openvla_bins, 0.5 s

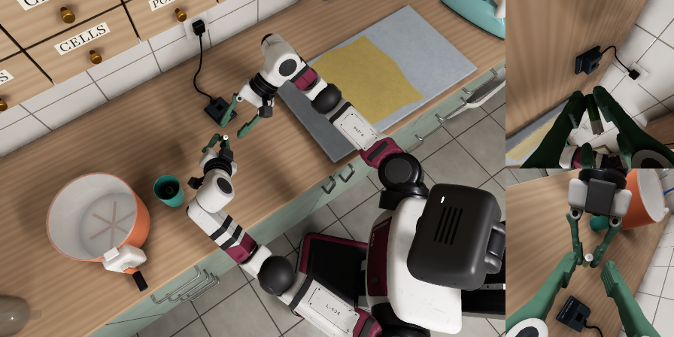R -50 -109 873, -57 66 49, -82 -47 -31, 36. L -91 -72 925, -4 -61 79, -80 -46 -39, 12. Camera 960, -1 -36 -93

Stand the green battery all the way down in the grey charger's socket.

113 143 145 128 126 129 76 128 128 128 128 128 128 17
